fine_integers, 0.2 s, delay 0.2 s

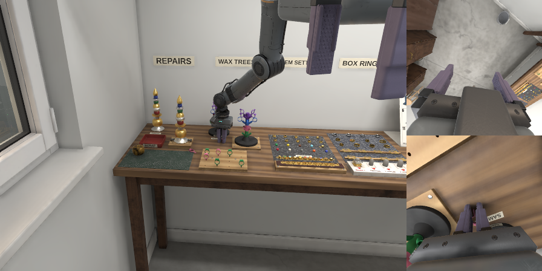R 76 -624 -1, 0 0 -100, 82 -57 0, 14. L 292 448 562, 0 0 -100, 0 -100 0, 94. Base. Camera 514 715 628, -23 -89 -39, -97 25 -1
7575,-62387,-80,27816,14568,-6,1381,29161,44789,56161,-31416,16,15,9400,0,0,0

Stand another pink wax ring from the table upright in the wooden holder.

7604,-62353,-136,27802,14567,-12,296,29166,44789,56165,-31415,16,13,9400,-2,0,-2
